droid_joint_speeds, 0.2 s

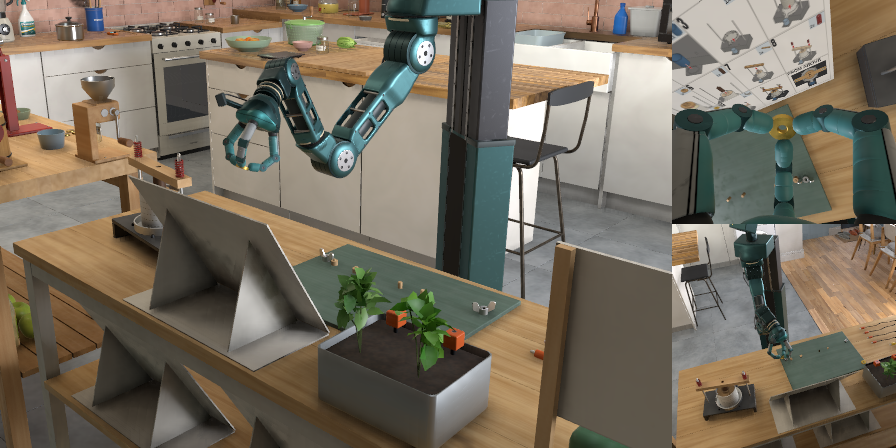R joints -26 42 111 27 -91 150, 557 299 260, 40 26 -88, -31 -87 -39, 22, tips 0 -21 136, 16 9 135, -16 9 135. Torso joints 636. Base. Camera 778 1880 713, -24 -91 -34, -97 26 0

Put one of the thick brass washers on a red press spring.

[0.28, 0.60, -0.62, -0.08, -0.53, 0.25, 0.95, 0.000, 0.000, 0.000, 0.000, 0.000, 0.000, 0.000, 0.000, 0.000, 0.000, 0.000, 0.000, 0.00]
